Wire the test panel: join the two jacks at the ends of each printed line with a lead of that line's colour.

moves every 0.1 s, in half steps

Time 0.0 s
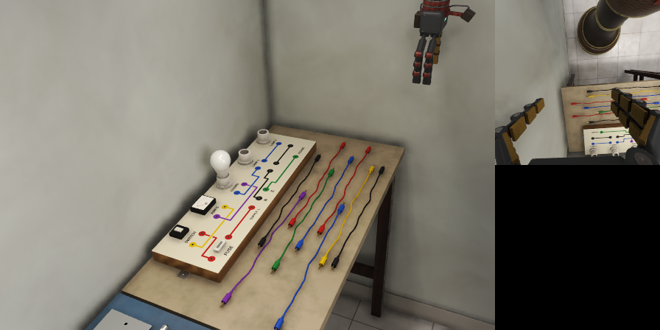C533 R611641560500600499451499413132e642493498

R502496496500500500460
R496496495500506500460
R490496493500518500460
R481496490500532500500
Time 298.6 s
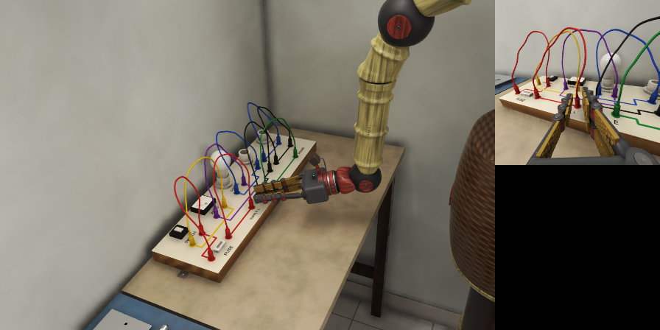C533 R494698512404525510511500599020e576577497

R566448499498464460500
R554452499499460453500
R543452497503460451500
R545446494508462451540
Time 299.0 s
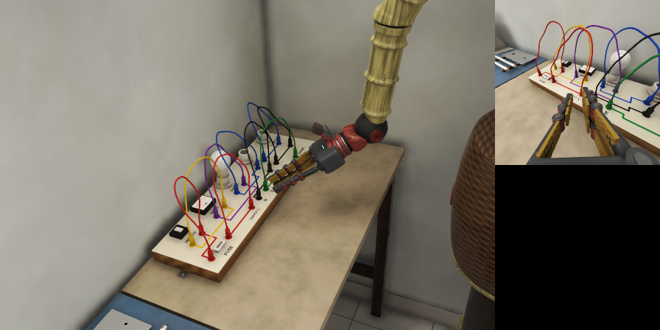C533 R505688511416553488486500599020e585551503

R558436483511464453540
R573426473513468454540
R583422465512476460540
R586424460511484469540
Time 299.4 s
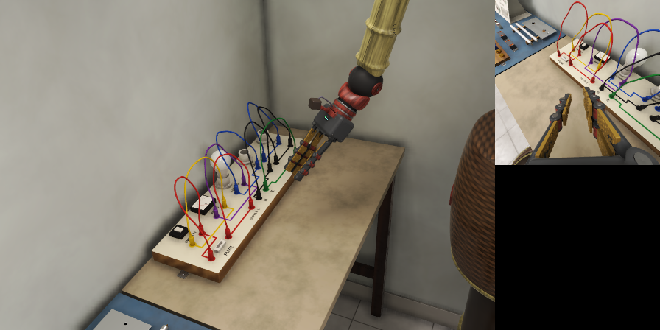C533 R519675507439576478465500594031e592525499

R586428455510490476540
R583430453508494479540
R576436457505496484540
R569446461503498488540
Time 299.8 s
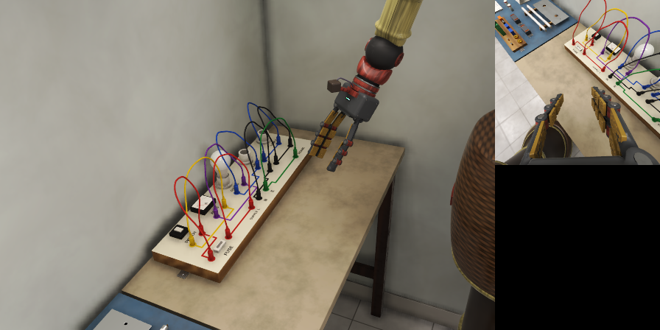C533 R535661498451585480461499592066e603506487

R551458472502498489540
R534470481502498492540
R517486491500498496540
R508496498499500497539
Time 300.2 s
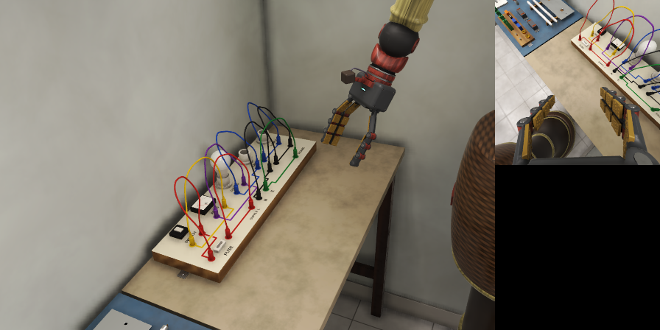C533 R543655494456588482461499592102e609499482

hold
hold
hold
hold
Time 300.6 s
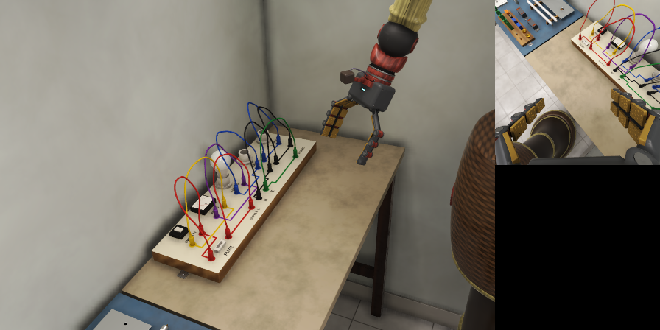C533 R543656494456588481461500592132e608499483

R503496499
R503496499
hold
R503498499
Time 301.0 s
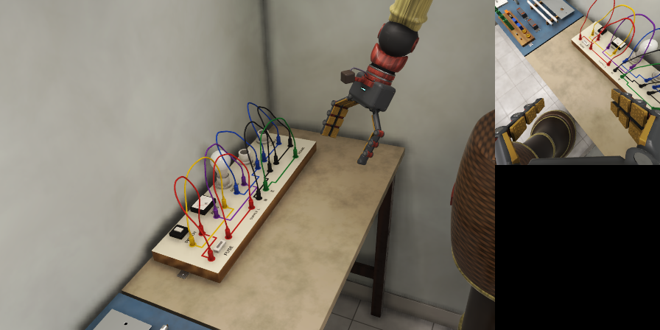C533 R543655494456588481461500592132e608499483

hold
hold
hold
hold
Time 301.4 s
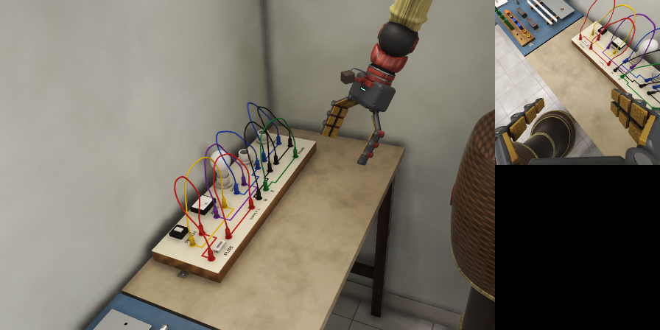C533 R543655494456588481461500592132e608499482

done
